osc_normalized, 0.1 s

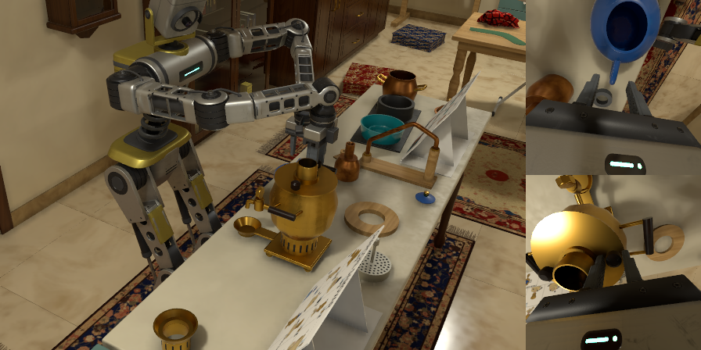R 560 -48 269, 0 0 -100, 3 100 0, 31. L 378 258 94, -1 1 -100, -100 -2 1, 48. Base. Camera 1059 -1326 1056, -39 76 -52, 87 49 5

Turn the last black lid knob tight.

[0.000, 0.000, 0.000, 0.003, -0.002, 0.033, 0.44, 0.000, 0.000, 0.000, 0.000, 0.000, 0.000, 0.13, 0.000, 0.000, 0.000]
